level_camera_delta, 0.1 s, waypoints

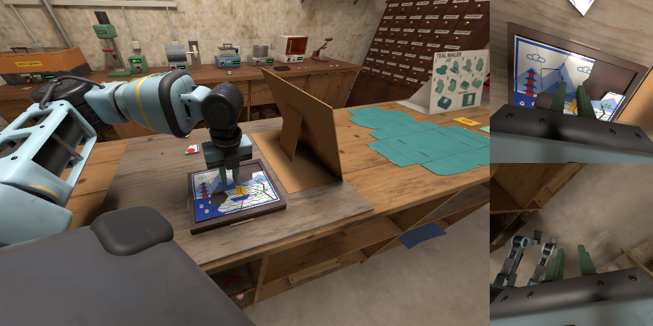R 346 284 -14, 0 100 0, 99 0 -14, 25. L -42 333 316, -1 100 3, 94 0 35, 20. Base. Head 38 41. Camera 387, 0 66 75, 100 0 0

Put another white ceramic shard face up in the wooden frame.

R500500501499500500500 L499491501500500500500 B500500500 E499500
